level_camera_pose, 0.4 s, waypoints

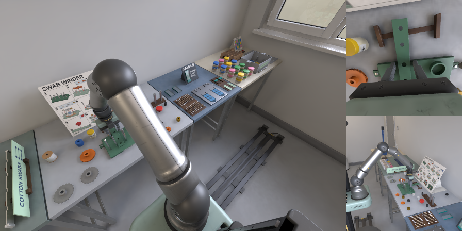R -341 649 476, 0 100 0, 79 -1 61, 48. Base. Camera 675, 0 73 68, 100 0 0
R415662369500600500579499561048 B500500500

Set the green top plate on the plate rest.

R414663369500600500579499561026
